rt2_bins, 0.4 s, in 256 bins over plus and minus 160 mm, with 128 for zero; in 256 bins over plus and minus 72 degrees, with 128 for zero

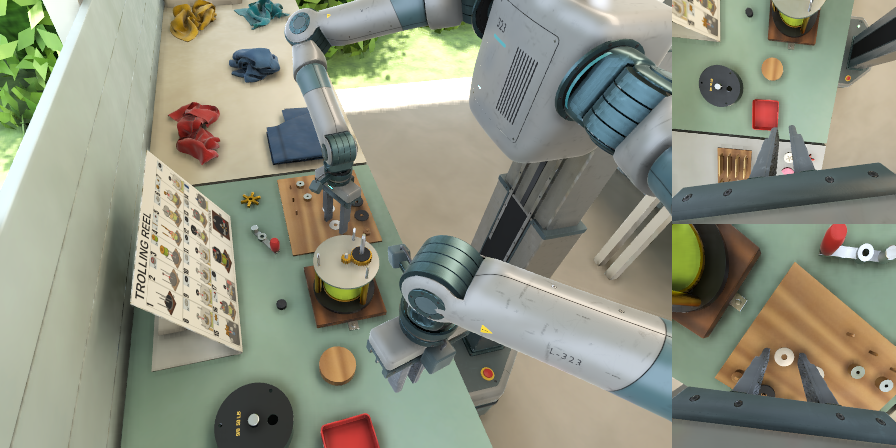R 419 -114 12, 0 0 -100, 48 -88 0, 52. L 452 431 265, 0 0 -100, -97 -25 0, 19. Base. Camera 626 639 874, -18 -65 -74, -97 23 3

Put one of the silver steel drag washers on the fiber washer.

0 128 129 130 128 128 128 252 128 128 128 128 128 128 217 128 128 128
